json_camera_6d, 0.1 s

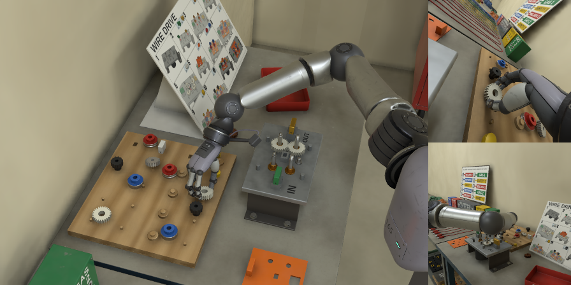R -22 112 1369, 0 86 51, -69 37 -63, 32, tips 13 18 104, 20 62 105, 5 62 105, -8 34 49. Base. Camera 1075, 1 -71 -70
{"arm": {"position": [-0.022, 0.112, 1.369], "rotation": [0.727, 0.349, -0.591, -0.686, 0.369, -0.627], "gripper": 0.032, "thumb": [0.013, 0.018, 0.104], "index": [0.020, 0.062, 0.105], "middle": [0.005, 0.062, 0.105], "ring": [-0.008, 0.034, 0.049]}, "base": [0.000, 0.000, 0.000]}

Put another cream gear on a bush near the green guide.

{"arm": {"position": [-0.019, 0.087, 1.346], "rotation": [0.734, 0.348, -0.584, -0.680, 0.375, -0.631], "gripper": 0.017, "thumb": [0.013, 0.032, 0.101], "index": [0.019, 0.054, 0.103], "middle": [0.005, 0.056, 0.103], "ring": [-0.008, 0.034, 0.048]}, "base": [0.000, 0.000, 0.000]}
